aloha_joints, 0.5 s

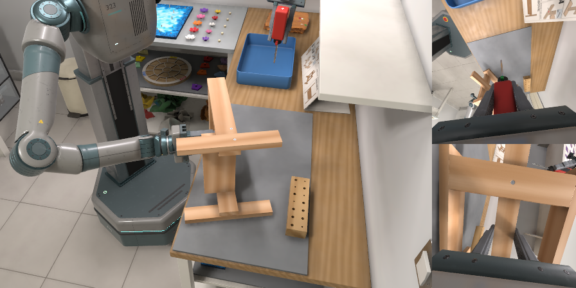R joints 60 43 -107 114 110 39 35, 588 -15 958, 64 76 0, -4 4 100, 50. L joints 94 77 -79 116 -68 75 156, 522 339 1157, 19 -48 -85, 90 43 -4, 42. Torso joints 770. Base. Camera 1178 -664 1818, -49 51 -71, 73 68 -1
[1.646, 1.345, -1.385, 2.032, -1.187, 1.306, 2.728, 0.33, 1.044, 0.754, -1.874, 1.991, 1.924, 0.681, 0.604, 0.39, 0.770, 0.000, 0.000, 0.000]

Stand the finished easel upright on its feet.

[1.563, 1.621, -1.388, 2.011, -1.207, 1.298, 2.605, 0.25, 1.043, 0.751, -1.874, 1.989, 1.930, 0.685, 0.599, 0.31, 0.770, 0.000, 0.000, 0.000]
